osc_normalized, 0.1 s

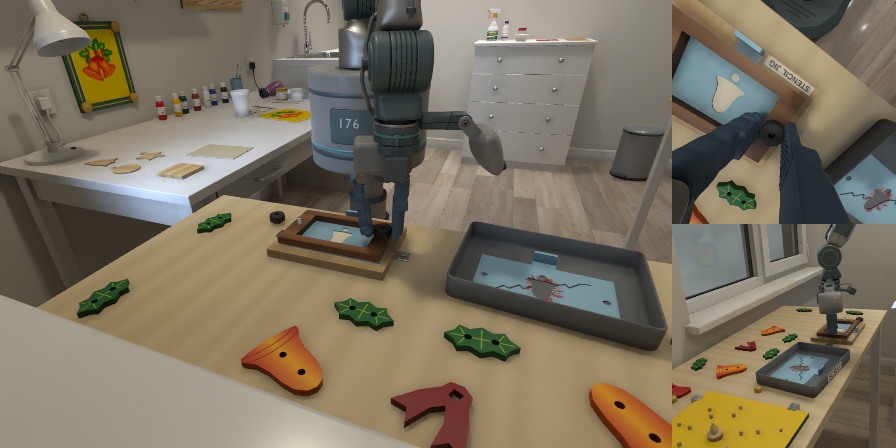R 586 146 45, -2 -1 -100, -16 99 -1, 29. Base. Camera 1124 206 340, -85 -24 -47, -25 97 -3

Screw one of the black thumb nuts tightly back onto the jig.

[0.018, -0.002, 0.000, 0.000, -0.004, -0.346, 0.45, 0.000, 0.000, 0.000]
